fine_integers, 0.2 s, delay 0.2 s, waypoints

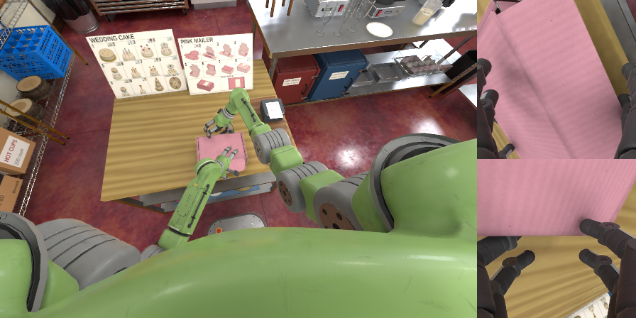R 613 41 848, -6 57 -82, -30 77 56, 52, tips 18 -37 147, 18 31 146, -18 33 147, -18 -33 147. L 433 -9 838, 43 -32 -85, -69 50 -53, 126, tips 18 74 147, 18 -74 147, -18 -74 147, -18 78 144. Base. Camera 115 12 1597, 40 -9 -91, -19 -98 2
61282,4072,84772,-4796,29251,9305,5242,1766,-3712,14712,1842,3129,14597,-1842,3297,14680,-1842,-3289,14692,43259,-868,83789,-12709,24965,-7222,12610,1805,7426,14673,1842,-7395,14654,-1842,-7393,14660,-1842,7758,14443,0,0,0

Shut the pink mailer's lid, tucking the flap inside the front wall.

61086,4110,85572,-4783,29310,9321,3882,1850,-3353,14643,1842,3040,14610,-1842,3097,14580,-1842,-3089,14592,45033,-2229,86789,-10959,26901,-6309,12610,1804,7419,14676,1842,-7390,14659,-1842,-7387,14665,-1842,6633,15010,-4,-59,2
